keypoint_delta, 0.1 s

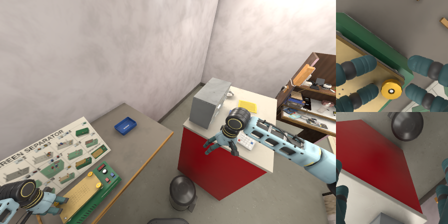R 257 520 284, 0 100 0, -100 0 0, 112, tips 19 -66 131, 19 66 131, -19 66 131, -19 -66 131. L -520 681 73, 0 100 -9, -100 0 0, 29, tips 19 23 109, 19 -22 109, -19 -23 109, -19 23 109. Base. Head 0 43. Camera 776, 0 68 73, 100 0 0

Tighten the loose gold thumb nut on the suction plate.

R500500500500500501500500501t500500500i500500500m500500500r500500500 L506501503518499471506499535t500500500i500501500m500499500r500500500
